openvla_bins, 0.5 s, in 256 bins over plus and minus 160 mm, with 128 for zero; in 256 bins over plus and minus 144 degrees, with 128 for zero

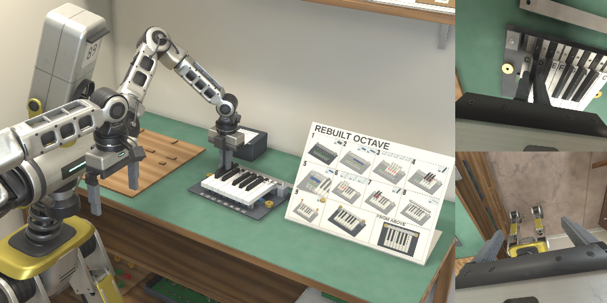R -237 95 1321, -2 89 46, -52 38 -77, 110. L -6 43 2019, -2 89 46, 80 29 -53, 10. Base. Camera 1033, 2 -89 -46

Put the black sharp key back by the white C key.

128 128 128 128 128 128 255 128 138 133 128 128 128 1 128 128 128
